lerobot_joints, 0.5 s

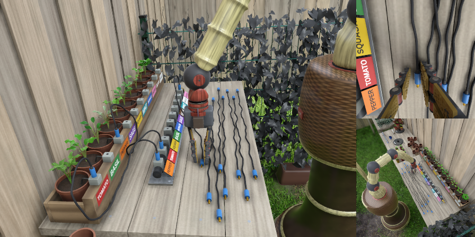R joints -21 27 55 66 8 31 -77, 577 226 21, -1 7 -100, -100 -2 1, 22. Torso joints 313. Base. Camera 524 1026 579, 13 -88 -45, -99 -11 -7
{"j1.pos": -20.6, "j2.pos": 27.2, "j3.pos": 55.0, "j4.pos": 66.1, "j5.pos": 7.6, "j6.pos": 30.6, "j7.pos": -77.1, "grip.pos": 17, "t1.pos": 312.6, "forward.pos": 0.0, "left.pos": 0.0, "turn_left.pos": 0.0}

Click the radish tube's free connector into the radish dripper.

{"j1.pos": -20.8, "j2.pos": 27.2, "j3.pos": 55.2, "j4.pos": 66.2, "j5.pos": 7.4, "j6.pos": 29.8, "j7.pos": -76.8, "grip.pos": 0, "t1.pos": 312.5, "forward.pos": 0.1, "left.pos": 0.0, "turn_left.pos": 0.0}
